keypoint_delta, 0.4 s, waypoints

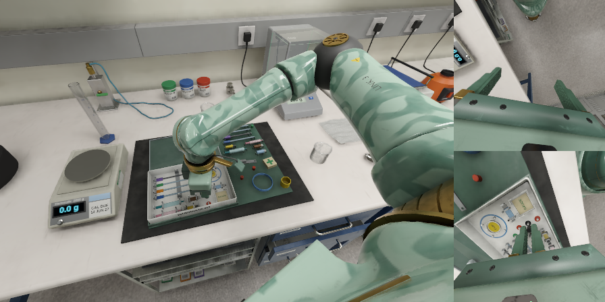R -60 456 275, -1 100 1, 0 1 -100, 10. L -461 269 -68, 1 100 0, -38 0 -92, 110. Base. Camera 506, 0 73 68, 100 0 0

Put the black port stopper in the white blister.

R501514502501500496501500505 L500500500 B500500500
